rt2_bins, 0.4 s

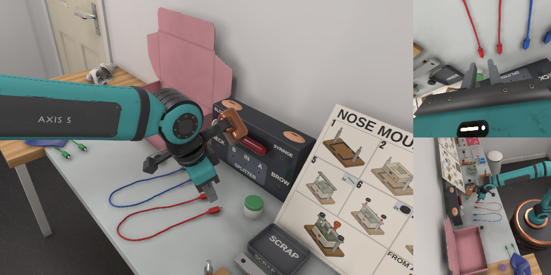R 693 68 75, 34 -1 -94, 1 100 0, 26. Camera 470 -371 554, 36 75 -56, 91 -42 3

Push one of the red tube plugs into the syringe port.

0 134 127 98 128 128 126 195
